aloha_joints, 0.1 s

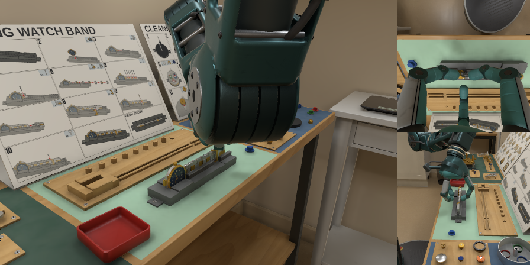R joints 61 11 100 -40 -100 -112, 199 -359 57, 0 0 -100, 77 64 0, 28, tips 0 -18 137, 16 9 137, -27 15 145. Torso joints 779. Base. Camera 88 206 295, 25 -90 -35, -96 -28 3
[1.066, 0.198, 1.747, -0.695, -1.742, -1.953, 0.19, 0.000, -0.018, 0.137, 0.016, 0.009, 0.137, -0.027, 0.015, 0.145, 0.779, 0.000, 0.000, 0.000]

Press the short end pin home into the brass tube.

[1.066, 0.203, 1.765, -0.698, -1.760, -1.969, 0.26, 0.000, -0.027, 0.137, 0.023, 0.013, 0.137, -0.025, 0.014, 0.137, 0.779, 0.000, 0.000, 0.000]
